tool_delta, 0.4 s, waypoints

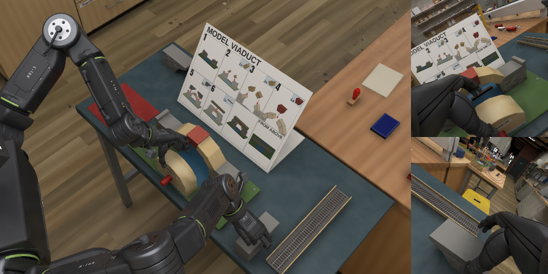R 121 1086 445, 12 99 12, 71 0 -71, 72, tips 13 -3 105, 20 82 106, 5 81 105, -9 33 55, -18 33 50. L -99 1037 657, 17 97 -19, -73 0 -69, 68, tips 12 1 105, 20 -79 105, 6 -79 105, -8 -34 56, -18 -33 50. Base. Camera 1177, -1 82 57, 100 1 0

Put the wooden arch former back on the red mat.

R500500500500500500501t500500500i500500500m500500500r500500499l500500500 L492501532500500500491t500496500i500505500m500505500r500500500l500500500 B500500500
